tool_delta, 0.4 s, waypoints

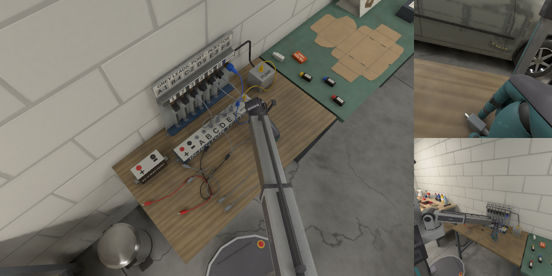R 332 1153 559, 36 92 16, 41 0 -91, 9, tips 15 28 122, 15 67 123, 7 37 87, -9 31 79, -18 32 70. Base. Camera 1949, -2 90 43, 100 2 0

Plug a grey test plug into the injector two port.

R499500502500500500498t500503500i500499500m500500500r500500500l500500501 B500500500
